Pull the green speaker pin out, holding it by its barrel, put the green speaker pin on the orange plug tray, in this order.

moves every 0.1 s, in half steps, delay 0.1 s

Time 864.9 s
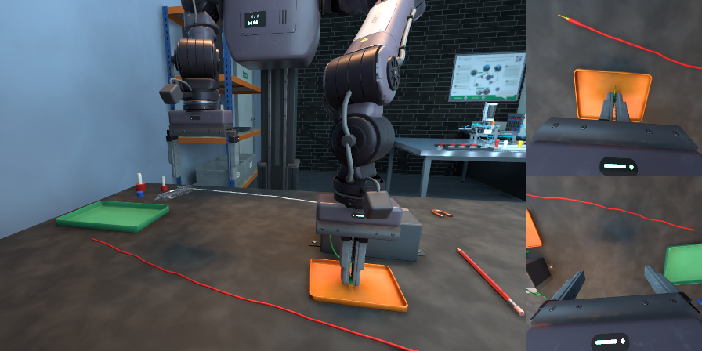C513 R472527375500600500402500521110e456485464 L535559337500600500402500521004e564443389

L499498504500500500513
hold
hold
L500496504
hold
hold
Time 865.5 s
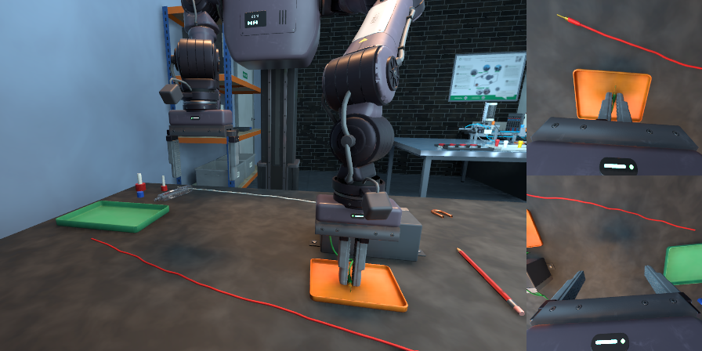C513 R472527375500600500402500521110e456485464 L534559337500600500402500521015e564443389

L500496504
L500488504
L500478504
L500464504
L500448504500500498540
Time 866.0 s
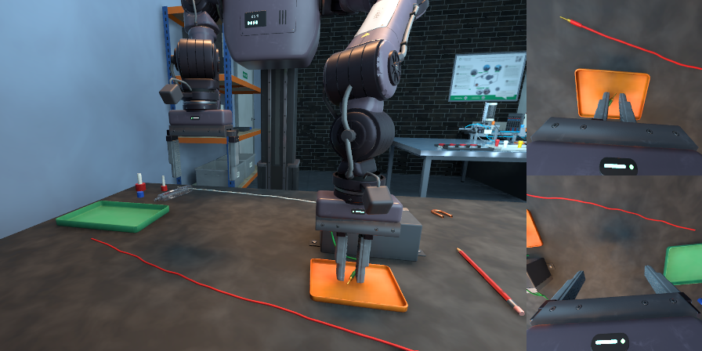C513 R472527375500600500402500521110e456485464 L534558337500600500402500521017e566442388

L500430504500500498540
L500418504500500500540e530450484
L500420504502500500540
L500432504502500500540
L499452504500500500529
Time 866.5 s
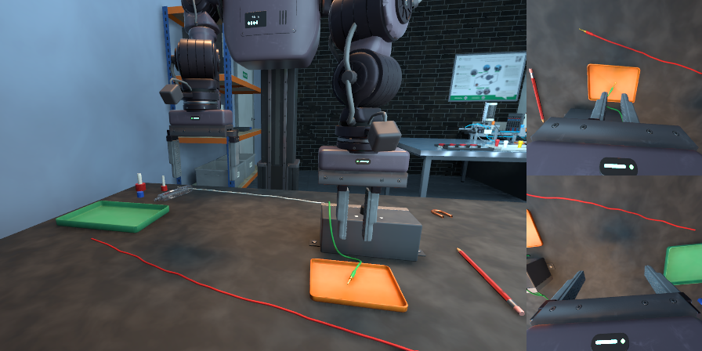C513 R472527375500600500402500521110e456485464 L535539337500600500402500521031e576430385

L499470504
L499486504
hold
hold
hold
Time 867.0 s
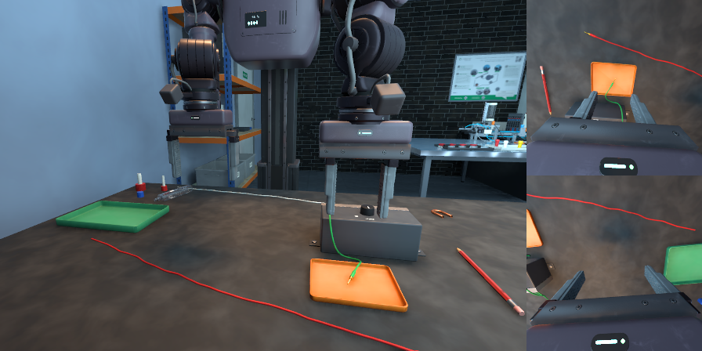C513 R472527375500600500402500521110e456485464 L535531337500600500402500521060e579426385

L500498504
hold
hold
hold
hold
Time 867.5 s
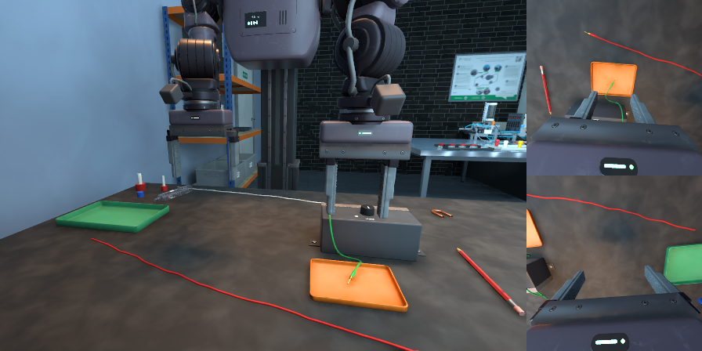C513 R472527375500600500402500521110e456485464 L535532337500600500402500521060e579426385

L498498502
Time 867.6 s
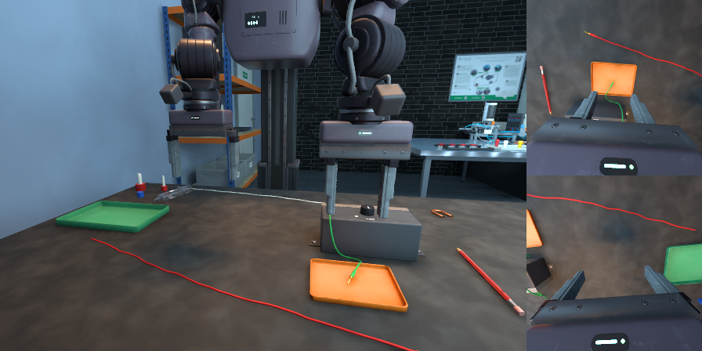C513 R472527375500600500402500521110e456485464 L535532337500600500402500521060e579426385

done
